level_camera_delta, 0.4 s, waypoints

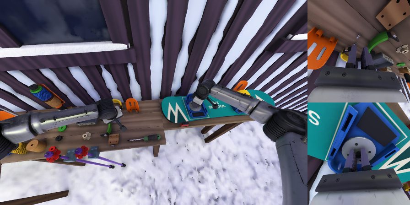R 291 596 399, 0 100 1, -62 0 -78, 14. L -226 561 276, -9 97 21, -84 4 -55, 16. Base. Head -6 55. Camera 661, 0 82 57, 100 0 0

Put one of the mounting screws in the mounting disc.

R500501500500500500486 L502527496502520505500 B500500500
